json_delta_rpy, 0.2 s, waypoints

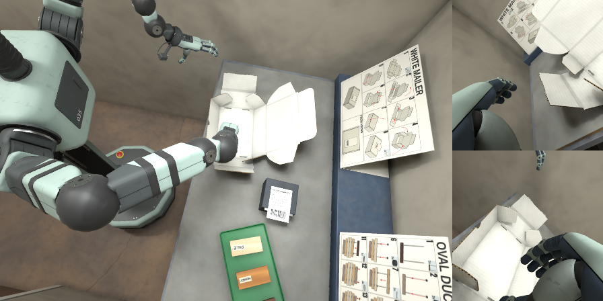R 545 -87 1035, -1 1 -100, 29 96 0, 44, tips 13 11 105, 17 67 105, 3 68 105, -11 68 102. L 462 275 998, 22 2 -98, -97 -7 -22, 81, tips 13 31 89, 18 -110 90, 3 -110 91, -11 -111 88. Base. Camera 501 -409 1744, 6 38 -92, 100 -4 5

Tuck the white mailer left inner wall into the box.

{"right": {"position": {"x": 0.3, "y": 0.5, "z": 0.0}, "thumb": {"thumb_x": 0.0, "thumb_y": 0.2, "thumb_z": 0.0}, "index": {"index_x": 0.8, "index_y": 0.1, "index_z": 0.4}, "middle": {"middle_x": -0.3, "middle_y": 0.1, "middle_z": 0.1}, "ring": {"ring_x": 0.0, "ring_y": 0.4, "ring_z": 0.0}}, "left": {"position": {"x": 0.2, "y": 0.2, "z": -0.2}, "thumb": {"thumb_x": -0.1, "thumb_y": 0.2, "thumb_z": -0.2}, "index": {"index_x": -0.1, "index_y": 0.8, "index_z": 0.7}, "middle": {"middle_x": 0.1, "middle_y": -0.3, "middle_z": 0.0}, "ring": {"ring_x": 0.1, "ring_y": 0.0, "ring_z": -0.1}}, "base": {"forward": 42.6, "left": -28.7, "turn_left": 2.8}}
